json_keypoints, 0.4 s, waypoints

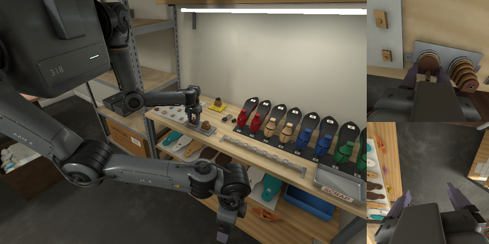R 584 -90 115, 0 0 -100, 0 -100 0, 94. L 284 489 41, 0 0 -100, 96 -27 0, 49. Base. Camera 577 -374 699, -32 75 -59, 93 36 -4
{"right": {"points": [583.9, -89.7, 235.3, 583.9, -32.7, 115.3, 583.9, -146.7, 115.4]}, "left": {"points": [283.4, 489.4, 160.6, 316.8, 480.1, 40.7, 250.8, 498.9, 40.5]}, "base": [0.0, 0.0, 0.000]}

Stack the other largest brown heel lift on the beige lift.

{"right": {"points": [583.9, -89.7, 235.4, 583.9, -32.8, 115.3, 583.9, -146.8, 115.4]}, "left": {"points": [283.3, 489.0, 160.6, 322.1, 478.1, 40.7, 245.6, 500.0, 40.4]}, "base": [0.0, -0.1, 0.000]}
